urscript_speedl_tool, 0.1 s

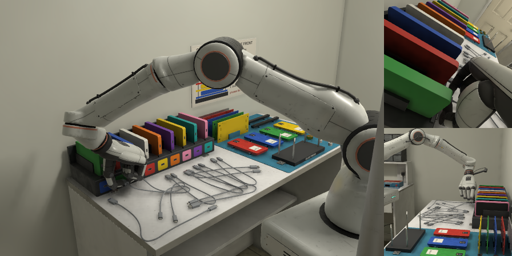R -219 555 1019, -5 99 10, 78 -3 63, 1, tips 23 50 154, 26 81 157, 9 64 89, -15 61 80, -31 60 72. Base. Camera 572, -1 34 94, 100 2 0

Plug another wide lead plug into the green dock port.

speedl(in_tool([-0.019, 0.000, -0.003, 0.00, 0.00, 0.00]), a=5)
rq_move(255)
set_thumb([0.000, 0.000, 0.000])
set_index([0.000, 0.000, 0.000])
set_middle([0.000, 0.000, 0.000])
set_ring([0.000, 0.000, 0.000])
set_little([0.000, 0.000, 0.000])
set_base([0.000, 0.000, 0.00])
